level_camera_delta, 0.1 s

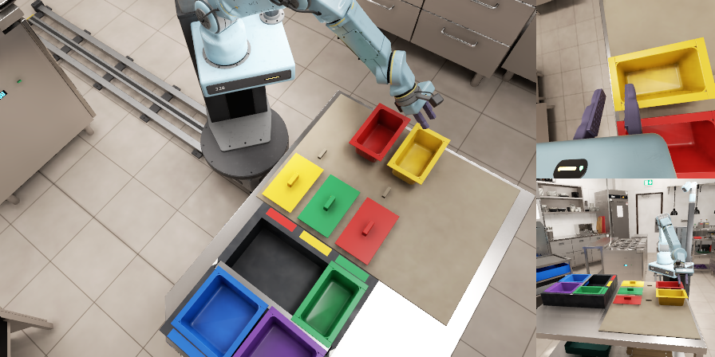R 382 953 636, 57 69 -44, -60 -1 -80, 29. Camera 1081, -5 89 45, 100 6 0

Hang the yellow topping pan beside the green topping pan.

R507510500501500501500
